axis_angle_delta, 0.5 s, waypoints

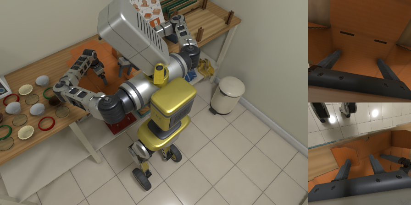R 388 -51 52, 2 38 -93, 3 93 38, 55. L 495 64 16, 0 -10 -99, 100 -3 0, 110. Base. Camera -356 372 1007, 40 -37 -84, -66 -75 2

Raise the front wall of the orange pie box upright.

right position: 0.2 -2.4 2.2; rotation: -1.00 0.04 -0.03 3.0
left position: 0.0 0.0 -1.7; rotation: -0.90 0.12 0.41 0.4
base: 0.0 0.0 0.0
